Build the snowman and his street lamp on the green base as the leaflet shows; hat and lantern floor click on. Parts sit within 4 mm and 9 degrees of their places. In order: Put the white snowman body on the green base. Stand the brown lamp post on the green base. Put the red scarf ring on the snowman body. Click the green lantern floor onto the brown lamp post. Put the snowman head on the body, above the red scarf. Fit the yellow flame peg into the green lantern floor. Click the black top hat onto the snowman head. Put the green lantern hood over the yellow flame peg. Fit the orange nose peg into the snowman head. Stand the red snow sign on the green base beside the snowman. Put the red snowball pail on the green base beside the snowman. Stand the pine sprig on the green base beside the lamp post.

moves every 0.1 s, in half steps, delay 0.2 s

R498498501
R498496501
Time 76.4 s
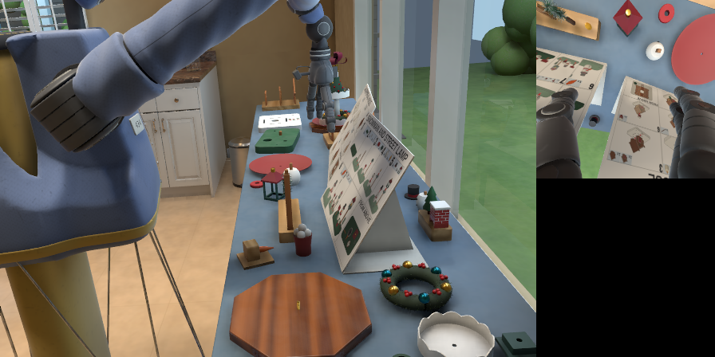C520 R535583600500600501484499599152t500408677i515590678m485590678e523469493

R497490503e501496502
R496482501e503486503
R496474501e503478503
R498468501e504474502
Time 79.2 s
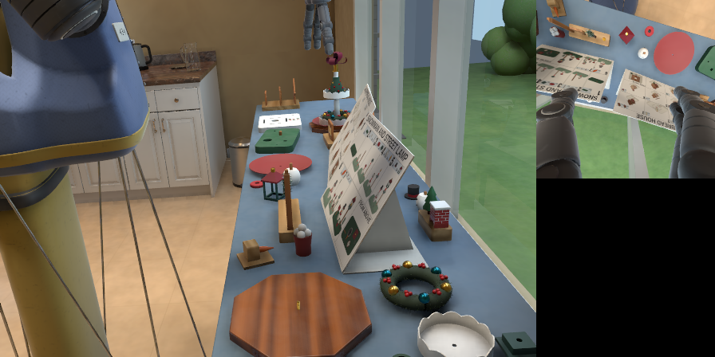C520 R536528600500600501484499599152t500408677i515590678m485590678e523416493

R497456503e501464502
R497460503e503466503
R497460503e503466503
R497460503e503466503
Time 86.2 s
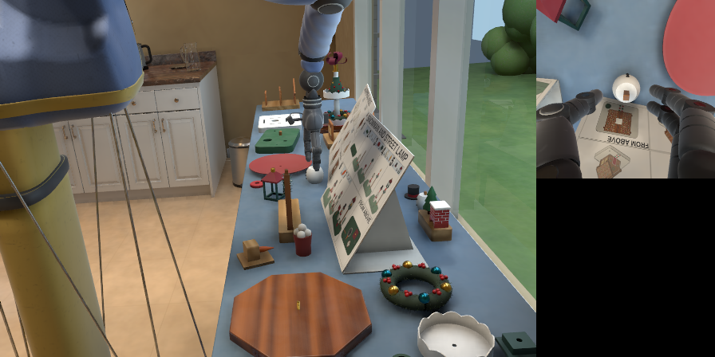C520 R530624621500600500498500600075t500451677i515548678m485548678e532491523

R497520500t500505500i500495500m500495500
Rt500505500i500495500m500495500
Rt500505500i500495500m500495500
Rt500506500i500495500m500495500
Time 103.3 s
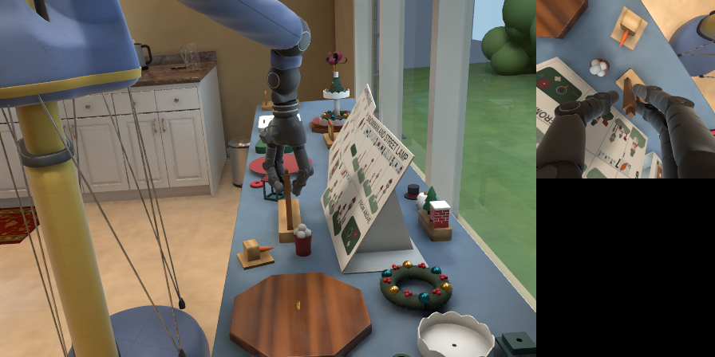C520 R506604520500600500431500573020t500478677i515520678m485520678e445469445

Rt500505500i500495500
Rt500505500i500495500m500495500
Rt500505500i500495500m500495500
Rt500505500i500495500m500495500
Rt500502499i500499499m500499499
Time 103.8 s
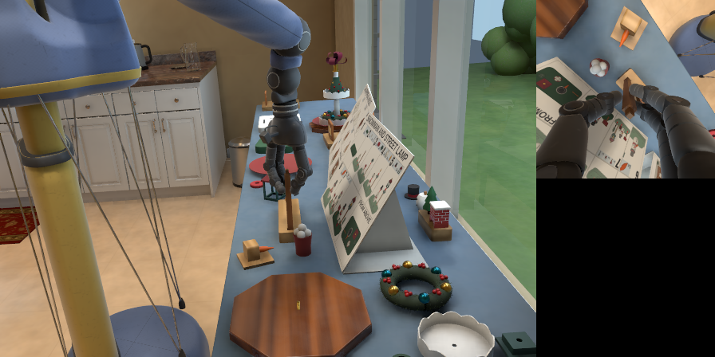C520 R506604520500600500431500573010t500483677i515515678m485516678e445469445

Rt500509496i500494497m500494497
Rt500515492i500488494m500489494
Rt500518491i500485494m500486494
Ri500486494
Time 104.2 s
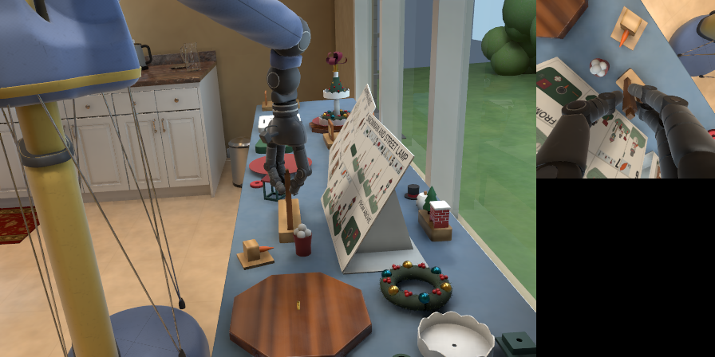C520 R506604520500600500431500573006t500485677i515513678m485514678e445469445

Rm500486495
Rt500517492
hold
hold
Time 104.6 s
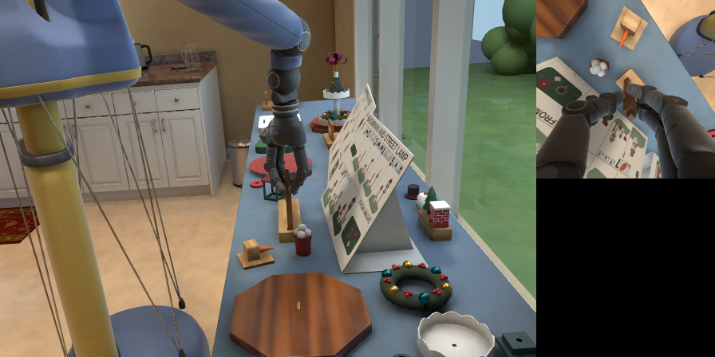C520 R506604520500600500431500573002t500487676i515511677m485513677e445469445

R496472501
R497450503
R502442506e479506491
R510446515
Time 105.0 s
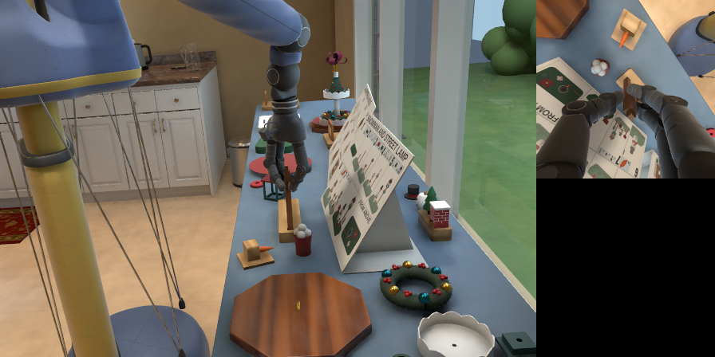C520 R506602520500600500431500573002t500487676i515511677m485512678e444469445

R530452532
R550458552
R563460567500502500500
R568460576
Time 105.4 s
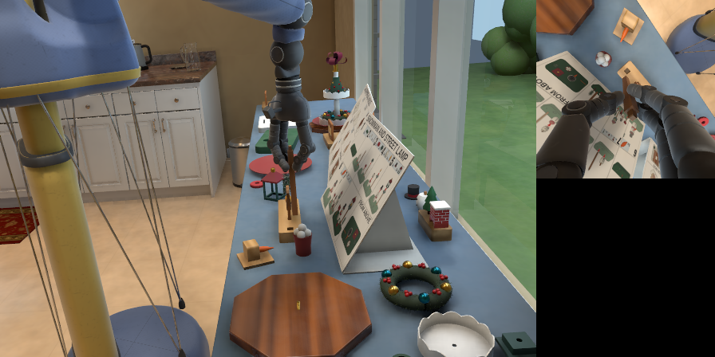C520 R509591523500600500431500573002t500487676i515511677m485512678e445469445

R563462583500502500500
R559464584500502500500
R554464588500502500500
R548466590500502500500
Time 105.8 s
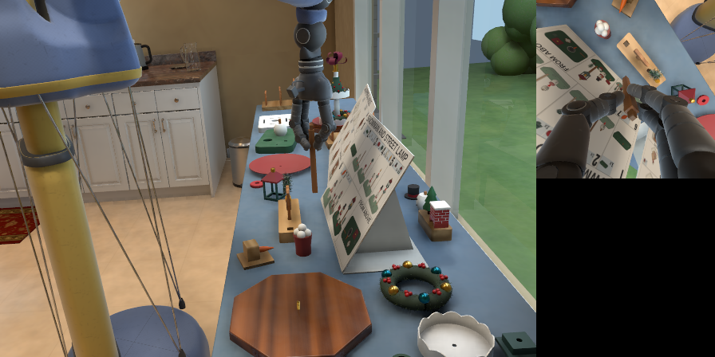C520 R525582542500600500433500574002t500487676i515511677m485512678e464466455

R545466596500502497500
R537468598500504497500
R527470598500504500500e573472572
R518472603e572468575
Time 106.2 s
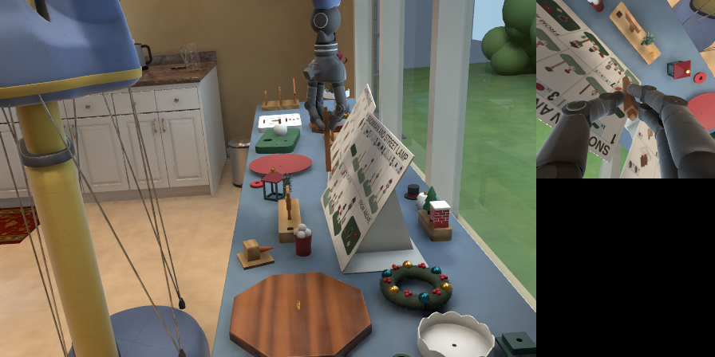C520 R537575562500600500434500575002t500487676i515511677m485512678e484462469

R505474607502502499500e564476574
R492478607e558484574
R481480606500502500500e558468580
R471484604500504500500e553466581
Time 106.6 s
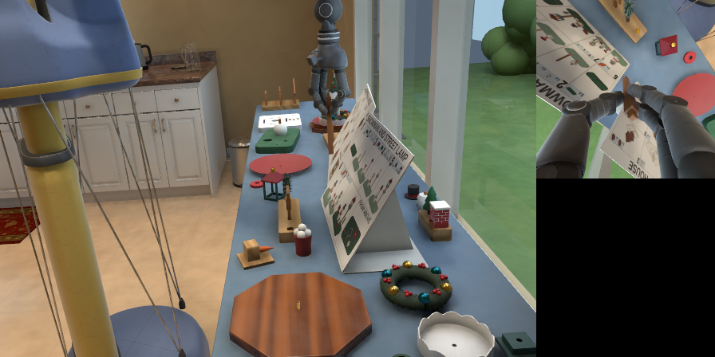C520 R540570585500600501436500576002t500487676i515511677m485512678e500457486

R465484604e548478577
R461490602503502500500e543490581
R457492600503504500500e541494581
R451494600e539480588
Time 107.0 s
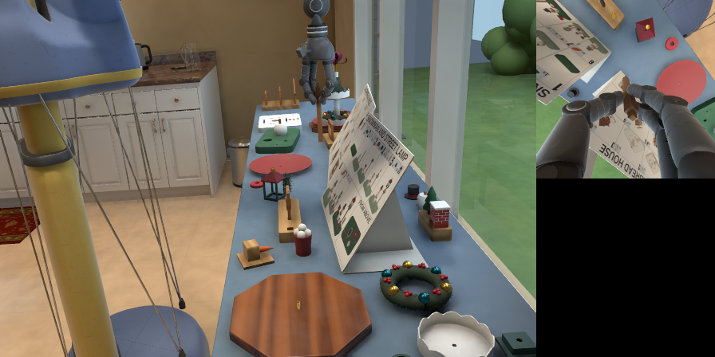C520 R534567608500600500437500578002t500487676i515511677m485512678e513450505

R450496598503502500500e535470596
R450498598500504500500m500486493e534482598
R450500598e531494595
R450504598503502500500e525504594
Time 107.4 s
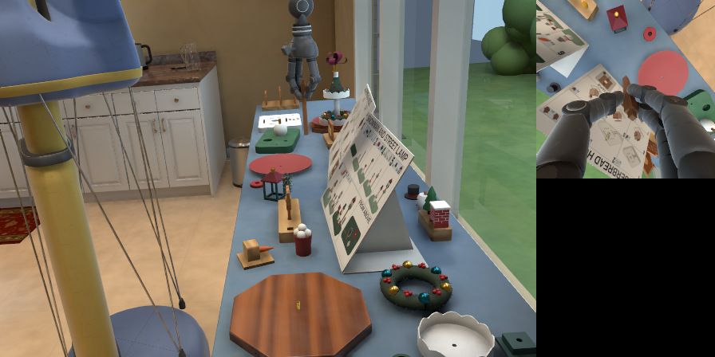C520 R525567628500600501439499579002t500487676i515511677m485512678e522445526

R453506599503504500500e523508594
R457510597e519512599
R460514600e516514605
R464514602502502499500e512516603
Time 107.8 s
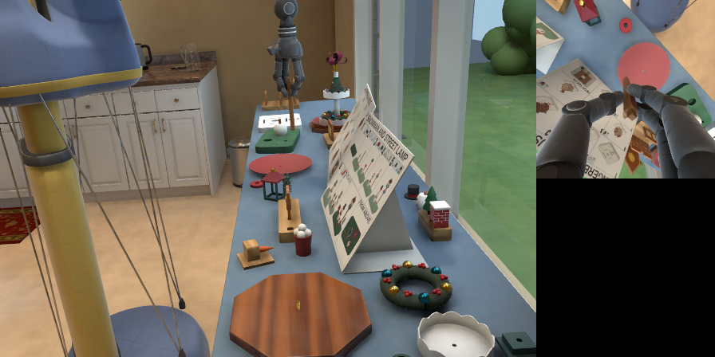C520 R515568649500600501441499581002t500487676i515511677m485512677e529444549

R470518603502504499500e508522601
R478524603e504528600
R485526602503502500500e498526596
R491528603503502500500e494528595
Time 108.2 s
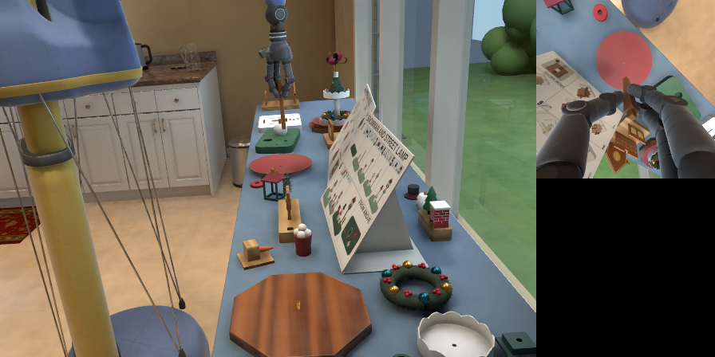C520 R508572672501600501442499582002t500487676i515511677m485512677e532446574

R498532605503502500500e490532598
R504534602502502499500
R509538600502502499500
R514542596502502499500
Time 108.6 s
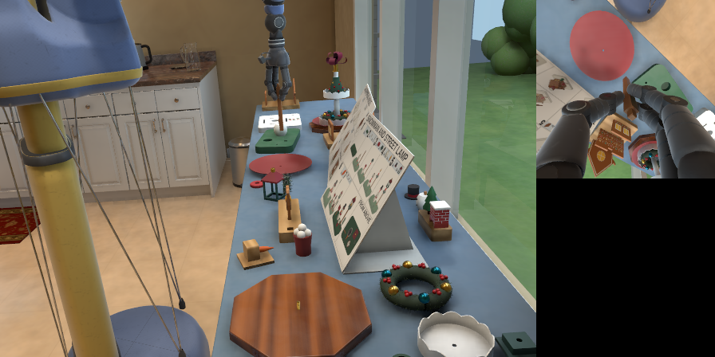C520 R506580698500600502444498583002t500487676i515511677m485512677e530452597

R520544591502502499500
R520546578502502499500e478538572
R513546552e483534551
R507538523e491530523
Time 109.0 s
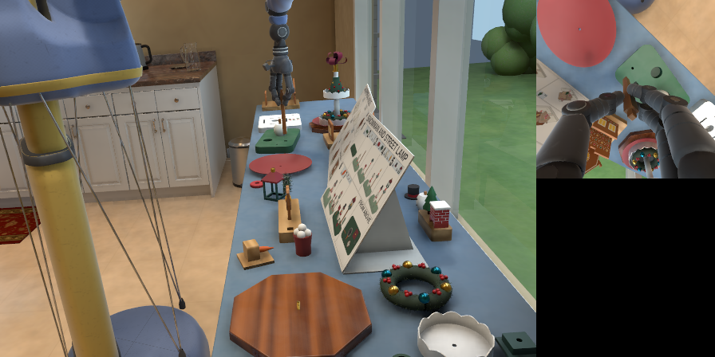C520 R509589717499600501445499584002t500487676i515511677m485512677e526460617

R502520506503500497500e498518507
R500504500
hold
hold
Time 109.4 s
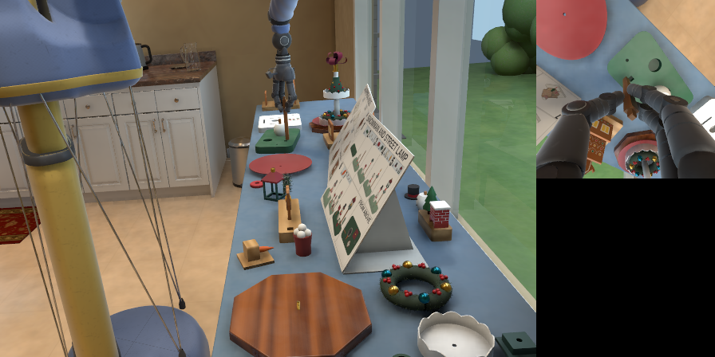C520 R512597724500600502446498584002t500487676i515511677m485512677e523465625

R498498501
hold
R494498505
R489498512
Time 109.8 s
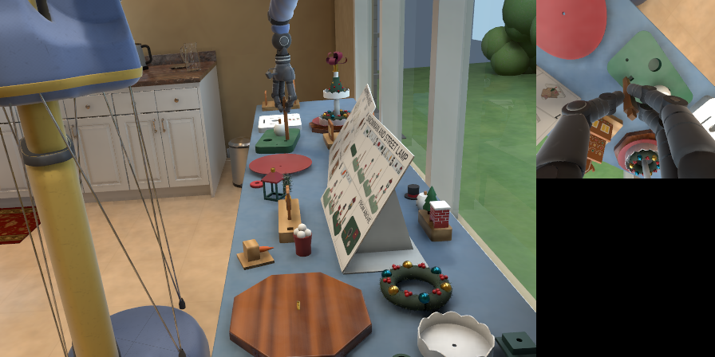C520 R512597724500600502446498584002t500487676i515511677m485512677e524465624

R487498516
R486500515
R489502509
R494504505
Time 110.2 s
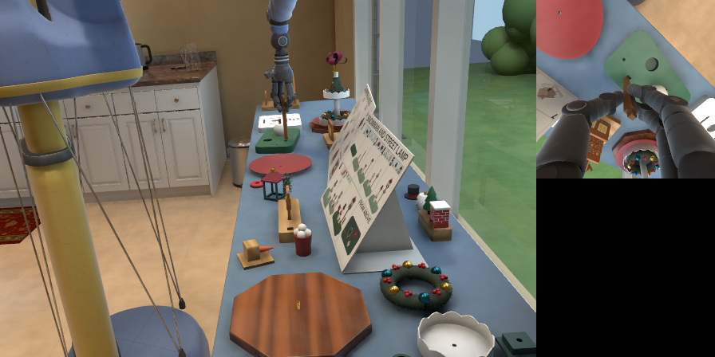C520 R511597726500600502446498584002t500487676i515511677m485512677e523466626

R497502503
R497502500
R497502500
R497504500
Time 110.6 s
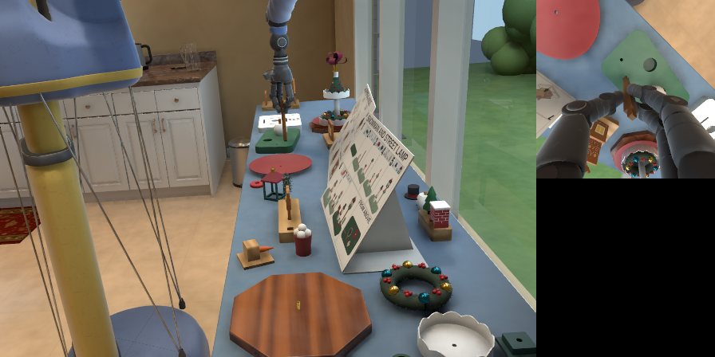C520 R510599728500600502446498584002t500487676i515511677m485512677e522467628

R498504501
R498504501
R498502501
hold
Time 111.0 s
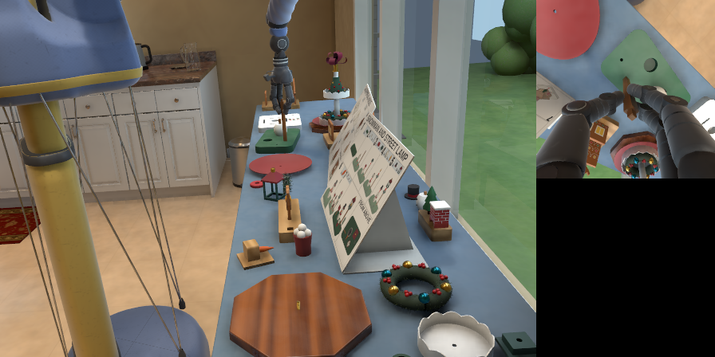C520 R510600728500600502446498584002t500487676i515511677m485512677e522468628

R497498500
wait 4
R496498501
hold
hold
hold
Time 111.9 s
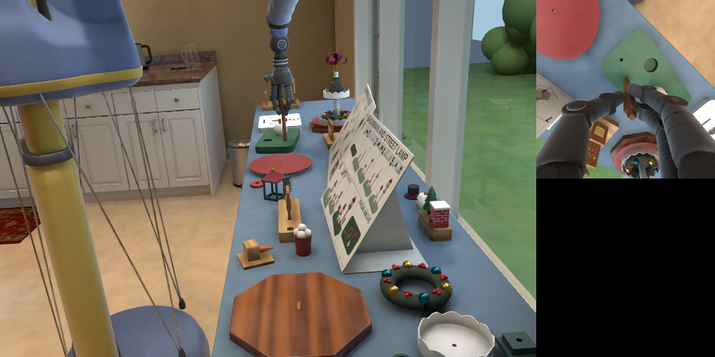C520 R510601728500600502446498584002t500487676i515511677m485512677e522468628

R497502500
R497508500
R496512501
R496512501
R497510500
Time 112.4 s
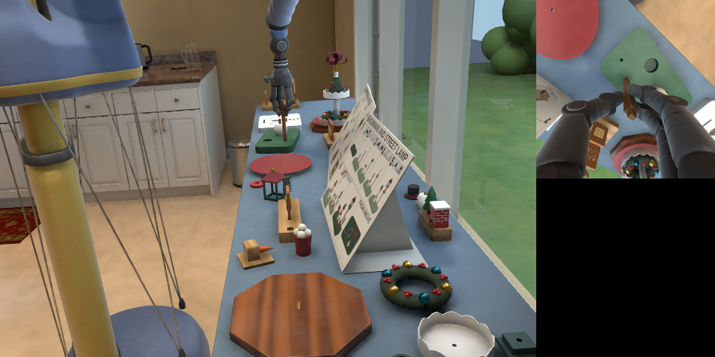C520 R510602727500600502446498584002t500487676i515511677m485512677e522469628

R497506500
R497502500
hold
hold
